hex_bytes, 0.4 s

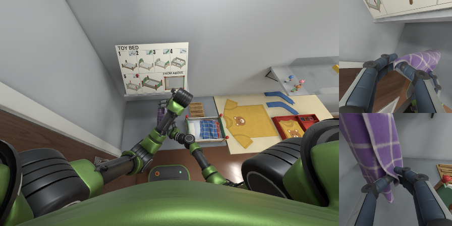R -6 857 379, -29 38 88, 95 -1 32, 0, tips 0 -5 146, 12 5 147, -12 5 147. L -53 657 402, -73 65 23, 68 66 31, 0, tips 0 4 146, 12 -4 147, -12 -5 146. Base. Camera 1063, 0 88 47, 100 0 0

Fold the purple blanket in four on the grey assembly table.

81B8197B586678A7E1FFF8008008008008008008008008007BA7848627889699BDFFF800800800800800800800800800800800800
